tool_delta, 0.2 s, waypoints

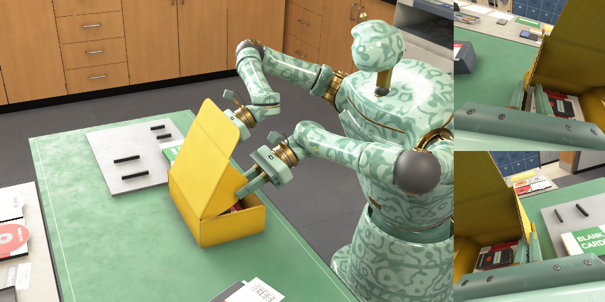R -61 684 1213, -82 46 -35, -39 1 92, 3. L 30 684 1005, -81 46 -37, -41 0 91, 22. Base. Camera 1582, 0 50 87, 100 0 0

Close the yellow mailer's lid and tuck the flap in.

R499500502500499500502 L500499498500500500500
